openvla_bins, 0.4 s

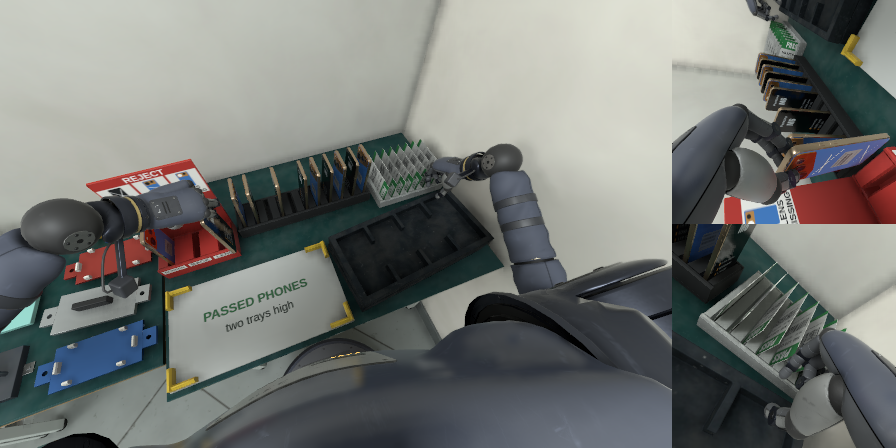R 288 -103 738, 0 53 85, -44 -76 47, 18, tips 15 24 124, 15 70 125, 6 43 75, -10 40 67, -21 39 60. L -287 -25 536, -19 -5 98, -94 31 -16, 6, tips 15 -36 124, 24 -57 125, 7 -56 125, -10 -43 56, -22 -42 51. Base. Camera 674, 0 -52 -85

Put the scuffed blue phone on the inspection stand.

128 128 128 128 128 128 48 128 128 128 128 128 128 128 128 128 128 128 128 128 128 128 73 133 127 132 131 127 0 128 128 128 128 128 128 128 128 128 128 128 128 128 128 128 128 128 128
